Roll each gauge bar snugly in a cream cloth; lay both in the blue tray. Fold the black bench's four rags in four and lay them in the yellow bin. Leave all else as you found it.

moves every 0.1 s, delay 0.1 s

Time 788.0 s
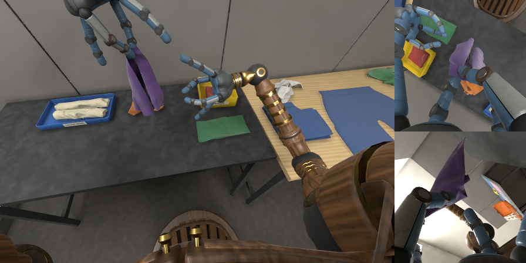C554 R490600365404514475525500403030t500475679i646500657m500524679r354500658e610644312 L452555361534594494482500402000t500508680i616500677m499490680r383500677e357536306 E490554

R494497497500497501500 L499499504501512501500e508496507
R493496496499497501500 L500499504500512501500e508487503
R494496496499497501500 L500499503500512500500e509492506
R494496496500497501500 L499499504500512500500
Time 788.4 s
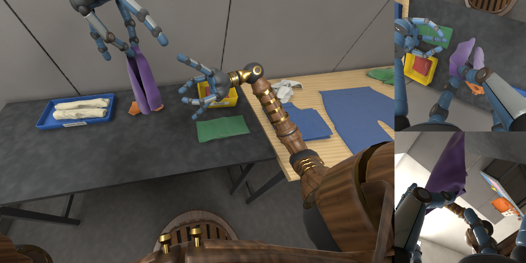C554 R487598364405513470530500405030t500475679i646500657m500524679r354500658e609643314 L452555364532594488464500407000t500508680i616500677m499490680r385500677e361534309 E490554

R493496496500497501500 L499500505500511500500
R493497497500497501500 L500500504500512500500
R494497497500498502500 L500499503500512500500
R495497496500498501500 L500499503501510501500
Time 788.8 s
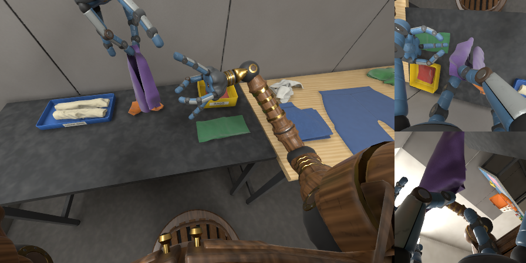C554 R484597363407511465535500406030t500475679i646500657m500524679r354500658e606643317 L452555366529594481445500416000t500508680i616500677m499490680r385500677e366535314 E490554

R496497497500498501500 L500500502501508501500
R497497497 L500499501500506500500t500486492i499500500m501519488
R497498498500499500500 L500499500500504500500t500490494m501514492r501500500
Lt500491495m501512493r499500500
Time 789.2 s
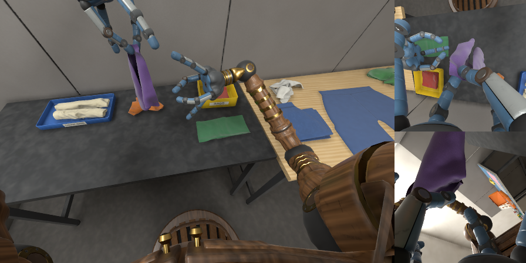C554 R483596362408510463537500407030t500475679i646500657m500524679r354500658e604642319 L452555367527594478436500423000t500508680i615500677m499490680r385500677e368536316 E490554

L500500499i502500499r498500499
Li503500499r497500499
hold
L500499499
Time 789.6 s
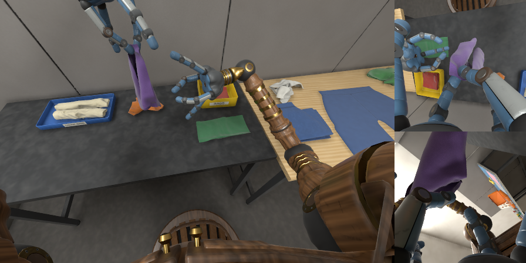C554 R482596362408510463538500407030t500475679i646500657m500524679r354500658e604642319 L452555367526594478435500424000t500508680i617500677m499489680r383500676e368536316 E490554

hold
hold
hold
Li501500500
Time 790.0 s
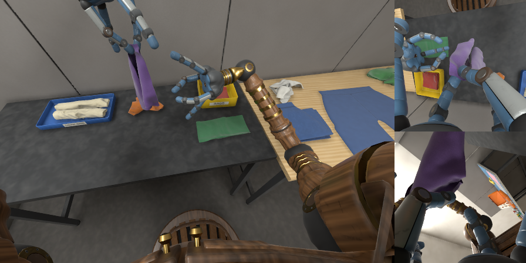C554 R482596362408510463538500407030t500475679i646500657m500524679r354500658e604642319 L452555368526594478435500424000t500508680i618500676m499489680r382500676e368536316 E490554

hold
hold
hold
Li500500499
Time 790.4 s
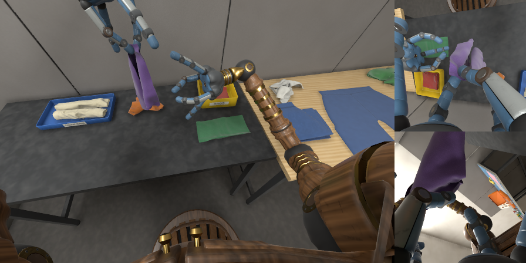C554 R482596362408510463538500407030t500475679i646500657m500524679r354500658e604642319 L452555368526594478435500424000t500508680i619500676m499489680r382500676e368536316 E490554

hold
hold
hold
hold
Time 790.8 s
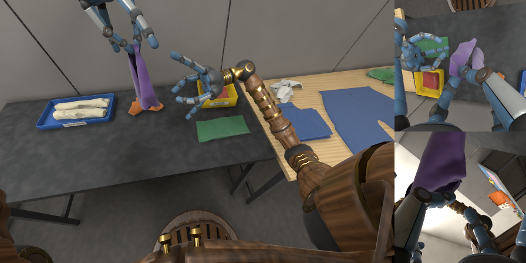C554 R482596362408510463538500407030t500475679i646500657m500524679r354500658e604642319 L452555368526594478435500424000t500508680i619500675m499489680r382500676e368536316 E490554

Li500500501
hold
hold
Li499500500
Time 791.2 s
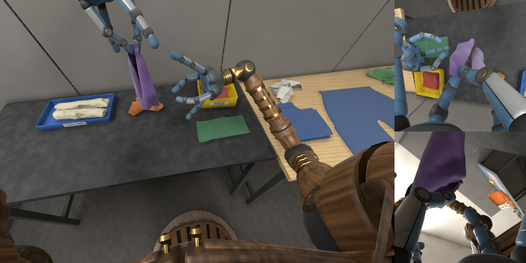C554 R482596362408510463538500407030t500475679i646500657m500524679r354500658e604642319 L452555368526594478435500424000t500508680i620500676m499489680r382500676e368536316 E490554

hold
hold
Rm500499500
R498499497t500505500m500495500
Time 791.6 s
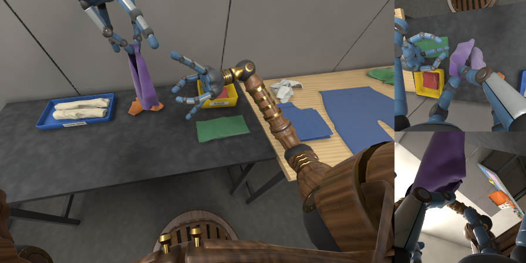C554 R482596362408510463538500407030t500475679i646500657m500524679r354500658e604642319 L452555368526594478435500424000t500508680i619500676m499489680r382500676e368536316 E490554

R495499496e499498502
R492499495t500501499m500498499e498498503
R490499494t500504498i498500502m500493497r502500502e496500503
R489500494t500501500i501500500m500499500r499500500e495501503
